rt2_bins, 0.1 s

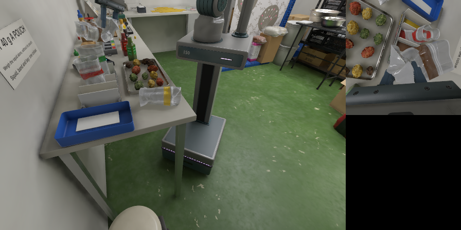R 344 -378 1070, 42 0 -91, 86 -33 40, 37. Base. Camera 938 211 1236, -68 -31 -66, -42 91 0

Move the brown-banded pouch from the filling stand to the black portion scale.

0 125 123 129 128 131 142 170 128 128 128
